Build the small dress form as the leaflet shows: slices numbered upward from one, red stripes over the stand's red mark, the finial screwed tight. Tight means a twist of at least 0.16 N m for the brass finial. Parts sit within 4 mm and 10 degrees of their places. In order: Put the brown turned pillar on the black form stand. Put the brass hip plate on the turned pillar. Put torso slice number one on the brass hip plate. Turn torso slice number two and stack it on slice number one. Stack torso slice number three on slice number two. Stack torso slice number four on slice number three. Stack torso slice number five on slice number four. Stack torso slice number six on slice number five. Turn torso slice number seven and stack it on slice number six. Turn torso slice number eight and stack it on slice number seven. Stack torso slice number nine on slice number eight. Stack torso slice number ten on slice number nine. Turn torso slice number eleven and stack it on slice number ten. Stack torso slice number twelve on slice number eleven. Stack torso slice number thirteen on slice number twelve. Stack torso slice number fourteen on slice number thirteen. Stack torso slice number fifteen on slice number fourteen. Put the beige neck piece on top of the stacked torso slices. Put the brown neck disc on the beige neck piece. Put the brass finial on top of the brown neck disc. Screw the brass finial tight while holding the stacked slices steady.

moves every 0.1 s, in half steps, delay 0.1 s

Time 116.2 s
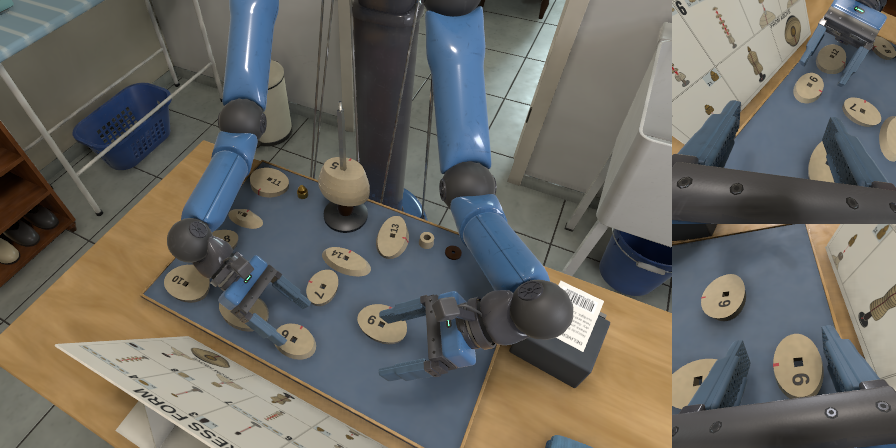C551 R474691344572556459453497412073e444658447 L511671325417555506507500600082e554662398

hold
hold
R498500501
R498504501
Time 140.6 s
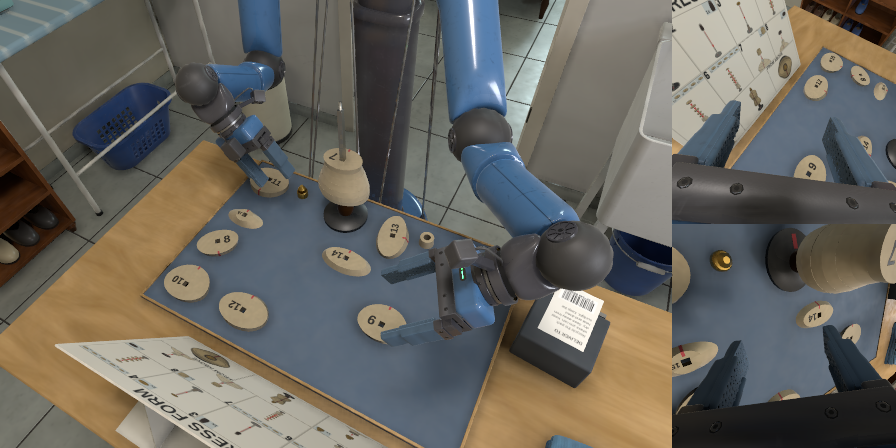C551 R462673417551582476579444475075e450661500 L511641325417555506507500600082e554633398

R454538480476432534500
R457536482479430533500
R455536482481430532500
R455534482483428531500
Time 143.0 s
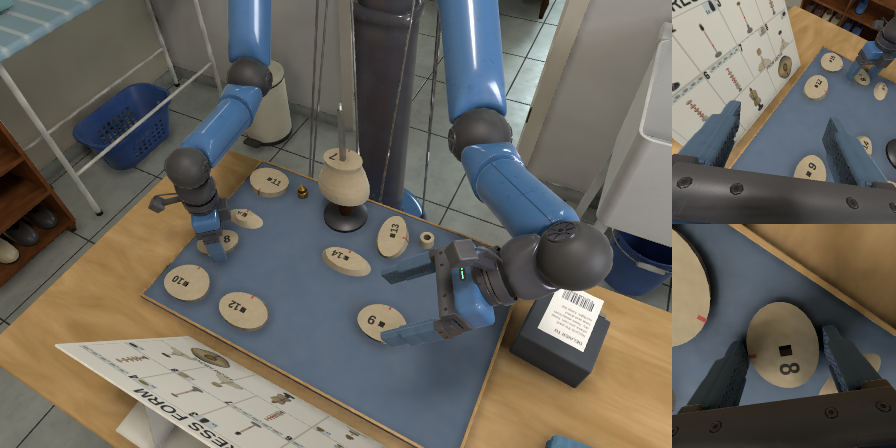C551 R427705401500600501478499597075e445653478 L511641325417555506507500600082e554633398

R501498502500500500482
hold
R500500500
hold
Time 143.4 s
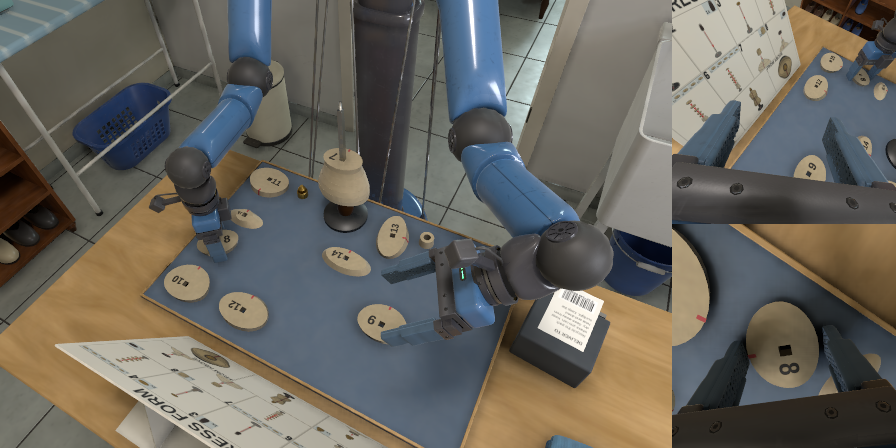C551 R427704401500600501478499598074e445653478 L511641325417555506507500600082e554633398

hold
hold
hold
R500498500500500500492
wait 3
R500494500
R500490500500508500500
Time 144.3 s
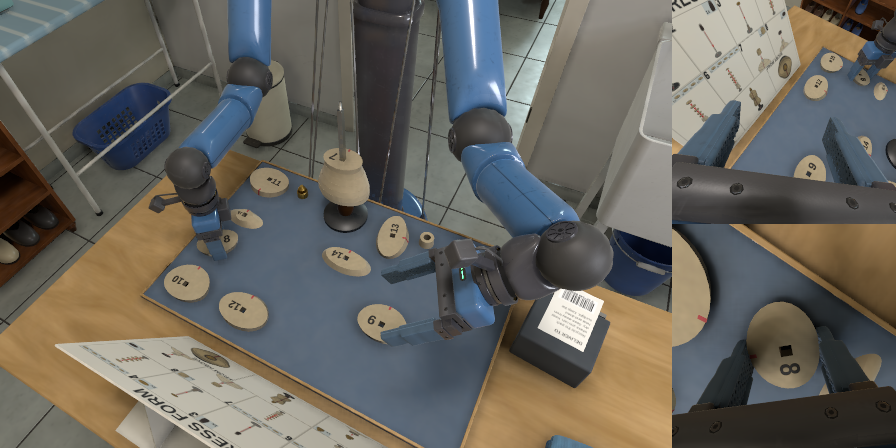C551 R427704401500600501478499598063e445653478 L511641325417555506507500600082e554633398

R500492500500540500500
R500496500500574500500
R500498500500588500500
R500500500500590500500
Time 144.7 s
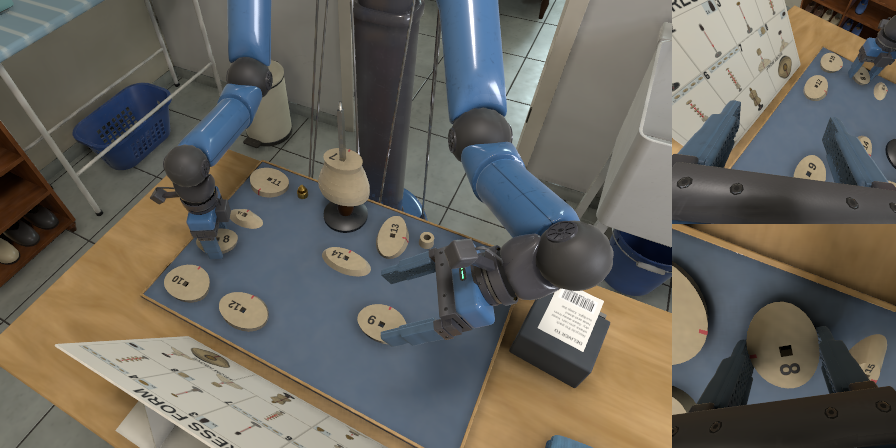C551 R427703401500600501507499600063e445653478 L511641325417555506507500600082e554633398

R500500500500592500500
R500500500500592500500
R500498500500592500500
R500498500501592502500
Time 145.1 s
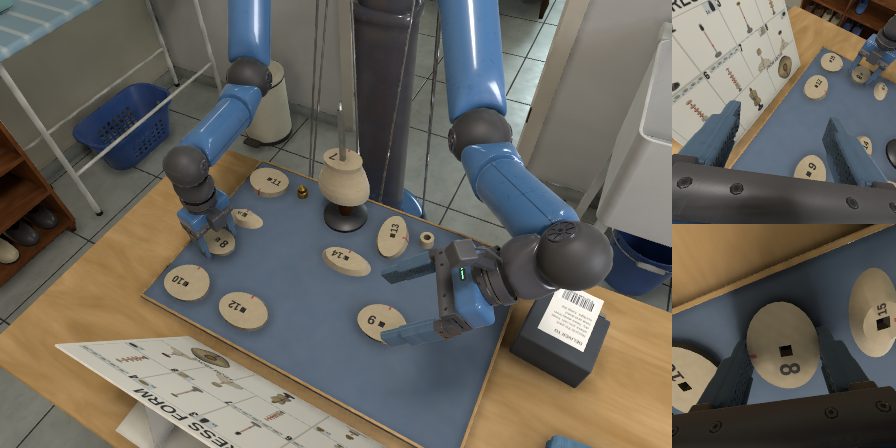C551 R427703400500600501569499572063e445653477 L511641325417555506507500600082e554633398

R500500500501592502500
R500500500498592501500
R498500501498592501500
R498500501500592500500
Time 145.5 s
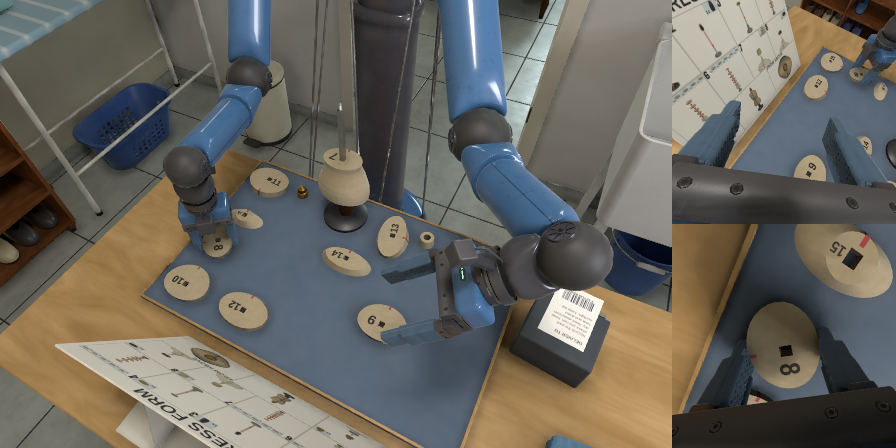C551 R427703400500600501599500510063e445653477 L511641325417555506507500600082e554633398

R500498500500592500500
R500498500500594500500
R500500500500592500500
R500500500500592500500
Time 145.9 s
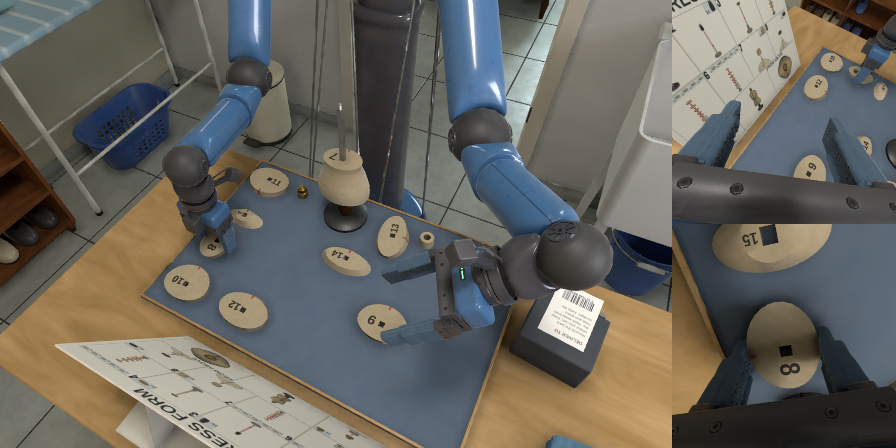C551 R427703400500600501582501443063e445653477 L511641325417555506507500600082e554633398

R501498502498592501500
R499498503498592501500
R498500501500592500500
R500500500500592500500
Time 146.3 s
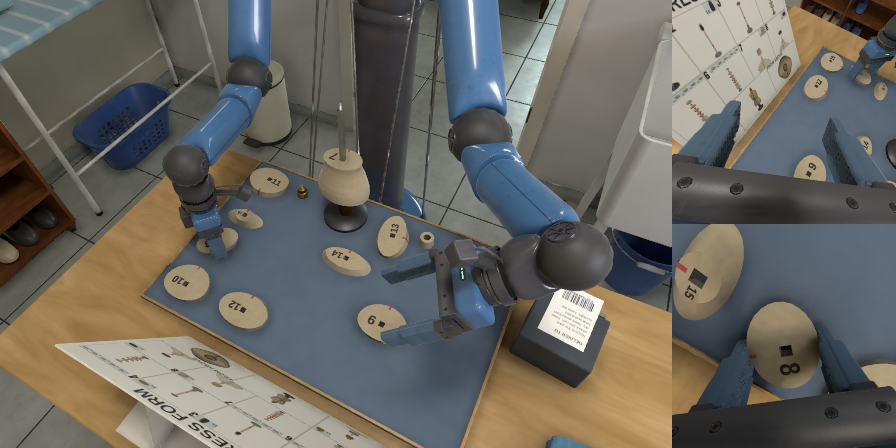C551 R427703400500600500526500404063e445653478 L511641325417555506507500600082e554633398

R500500500500592500500
R501500502500586500500
R501504502500554500500
R500510500500518500510
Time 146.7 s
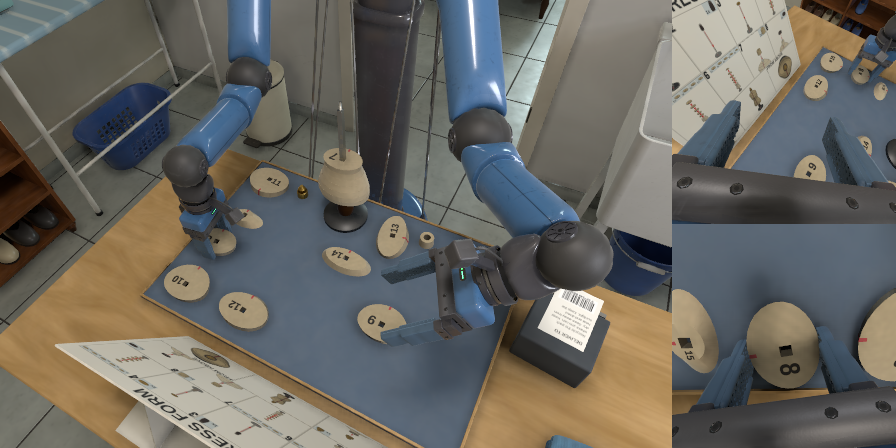C551 R427703400500600500459500409063e445653478 L511641325417555506507500600082e554633398

R500508500500502500507
hold
hold
hold
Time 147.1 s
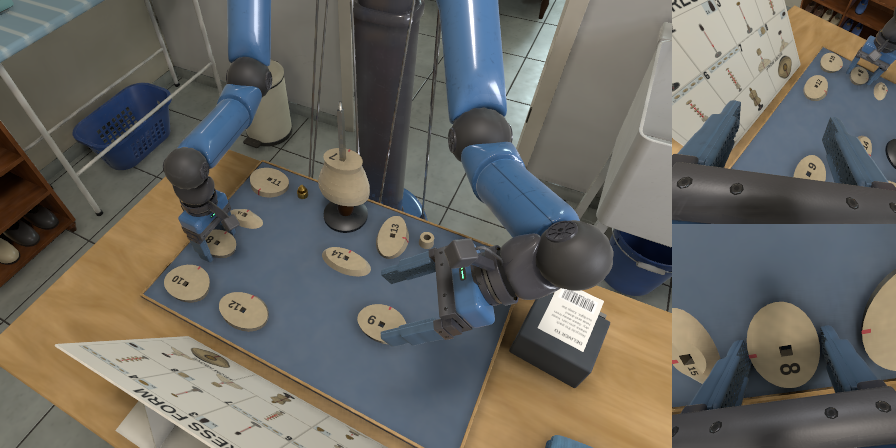C551 R427705400500600500452500412073e445653478 L511641325417555506507500600082e554633398

R502498499495500493500
R502496499492500486500
R500494500489500479500
R502494499487500475500
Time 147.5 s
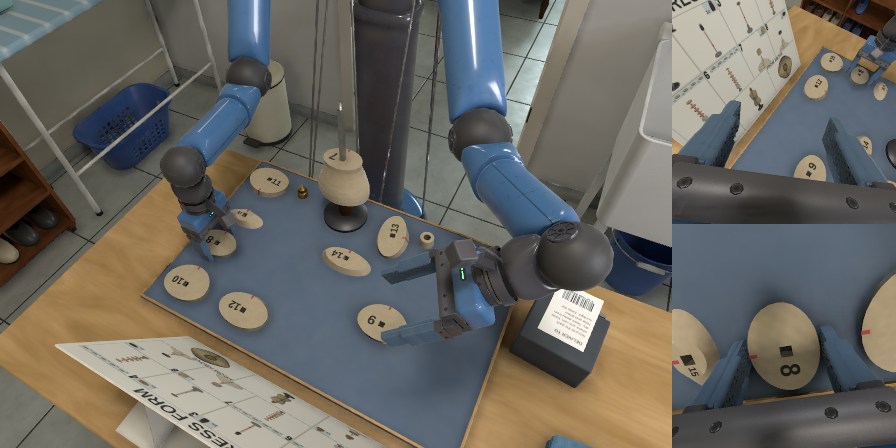C551 R427704400505600497452500412070e444653479 L511641325417555506507500600082e554633398

R504496498485500471500
R504496498483500470500
R504494498482500469500
R504494498482500469500
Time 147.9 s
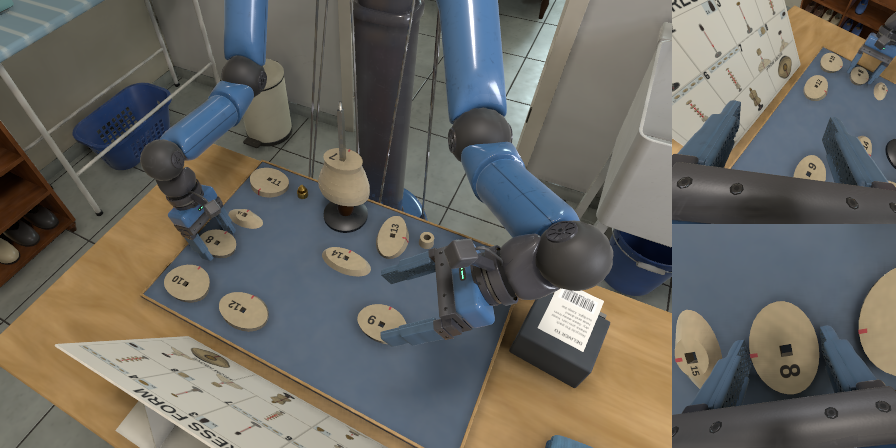C551 R428703400526596486452500412070e441655482 L511641325417555506507500600082e554633398

R503496501482500469500
R503496501484500468500
R502496499485500470500
R501494497483500470500
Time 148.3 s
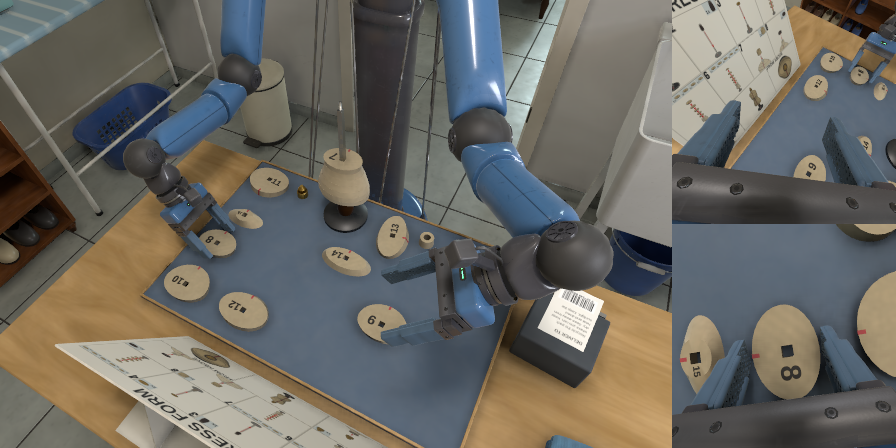C551 R428702400548584474452501412070e438655486 L511641325417555506507500600082e554633398

R502496499483500470500
R502496499483502470500
R503496501483502470500
R501498502485500470500
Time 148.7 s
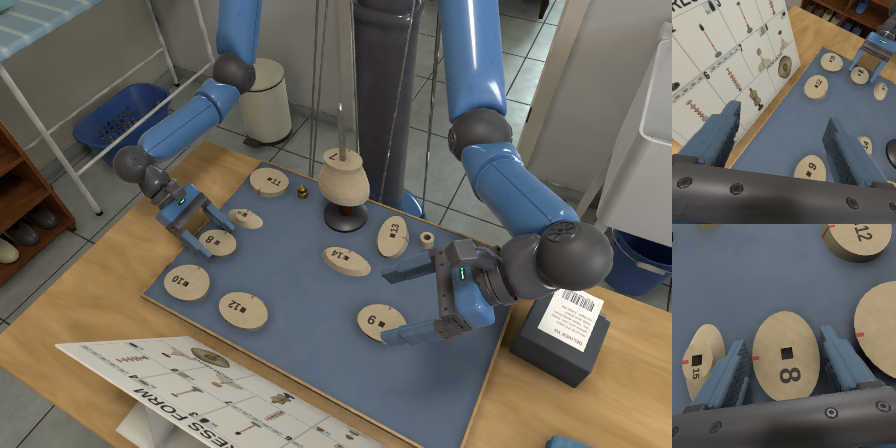C551 R429701399565567464452500413070e434655487 L511641325417555506507500600082e554633398

R500500500488500477500
R499502498492500486487
R500500500495500493500
hold
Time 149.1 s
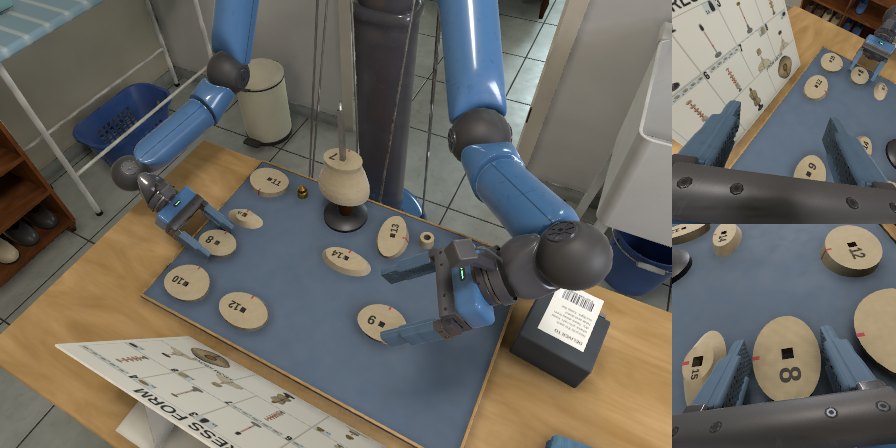C551 R429701399575552459452500413070e431654486 L510641325417555506507500600082e554633398

R501500502
hold
hold
R500500500500500500492
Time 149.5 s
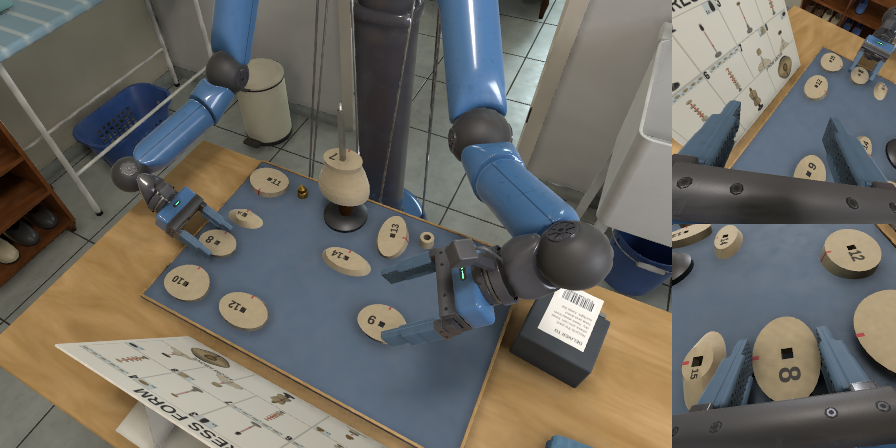C551 R429701399576550458452500413063e431654486 L511641325417555506507500600082e554633398

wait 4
R500502500
hold
hold
R502484499
R506462499502500499500
R526438500501500497500
R546424500502498495500
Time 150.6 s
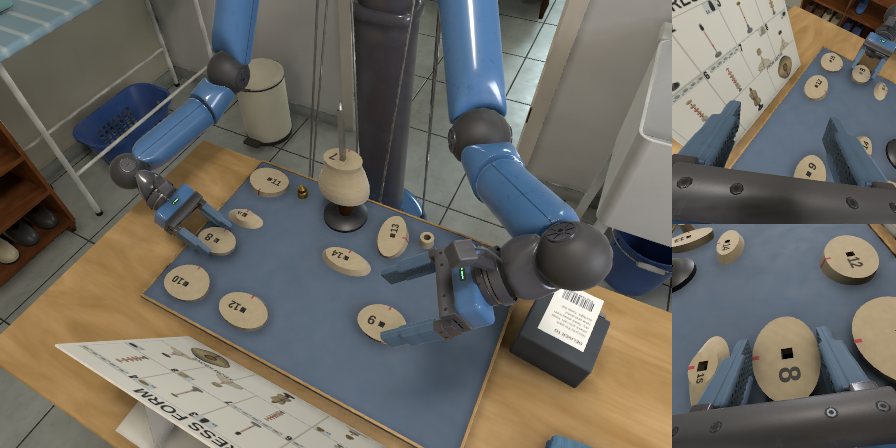C551 R429698399575551458451501413063e432654487 L510641325417555506507500600082e554633398

R556416500501498493500
R559410496501498493500
R560408498
R558406499500498496500
